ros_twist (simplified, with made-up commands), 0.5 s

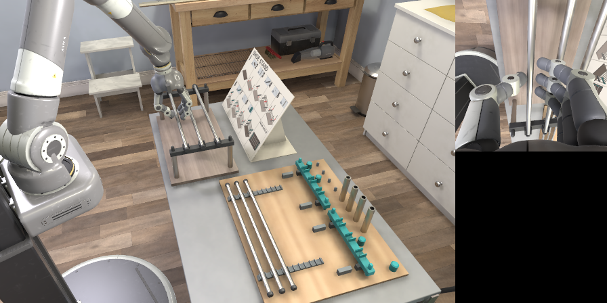R 540 213 165, 13 -4 -99, 92 -36 13, 15, tips 0 -20 175, 30 18 178, 0 19 178, -30 19 178. Base. Camera 49 -799 900, 45 62 -64, 81 -59 -1

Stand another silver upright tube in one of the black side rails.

twist: {linear: {x: -0.001, y: -0.001, z: 0.026}, angular: {x: 0.00, y: 0.00, z: 0.00}}
gripper: {position: 0.021}
thumb: {thumb_x: 0.000, thumb_y: -0.006, thumb_z: 0.002}
index: {index_x: 0.000, index_y: 0.002, index_z: 0.000}
middle: {middle_x: 0.000, middle_y: 0.002, middle_z: 0.000}
ring: {ring_x: 0.000, ring_y: 0.003, ring_z: 0.000}
cmd_vel: {linear: {x: 0.000, y: 0.000}, angular: {z: 0.000}}
